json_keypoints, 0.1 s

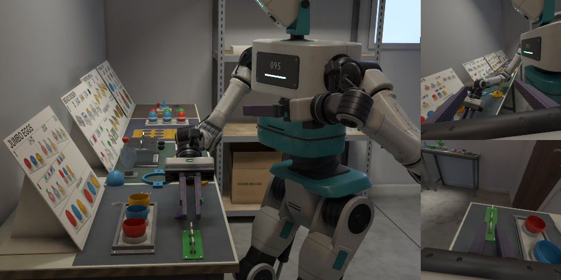R 534 180 851, 37 75 -55, 89 -45 0, 22. L 348 241 1109, 4 -99 -15, -100 -4 0, 128. Base. Camera 1081 1181 1325, -50 -83 -24, -86 51 1
{"right": {"points": [489.2, 90.3, 916.9, 515.4, 189.7, 851.5, 552.7, 171.0, 851.3]}, "left": {"points": [343.4, 359.3, 1127.5, 273.9, 237.9, 1109.2, 421.8, 243.5, 1109.7]}, "base": [0.0, 0.0, 0.000]}

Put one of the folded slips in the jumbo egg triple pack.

{"right": {"points": [496.7, 104.5, 907.7, 523.1, 203.9, 842.5, 560.4, 185.1, 842.3]}, "left": {"points": [343.6, 359.3, 1127.6, 273.8, 238.1, 1109.3, 421.7, 243.3, 1109.8]}}
